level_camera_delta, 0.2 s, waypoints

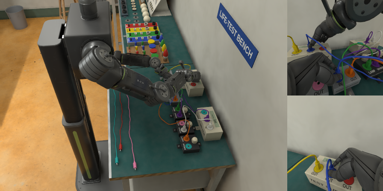R 289 953 1101, -8 76 65, 99 0 12, 6, tips 14 28 104, 13 55 106, 5 38 53, -9 36 47, -18 35 43. L 176 999 1021, 8 75 -65, -99 0 -11, 3, tips 15 -29 104, 14 -51 106, 6 -38 53, -8 -36 47, -18 -35 42. Base. Camera 1050, 0 71 70, 100 0 0

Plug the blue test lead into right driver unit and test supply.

R496477481500500500504t500496500i500501500m500499502r500500501l500499502 L498500500500500500501t501502500i500499500m500500500r500501500l500500500 B500500500
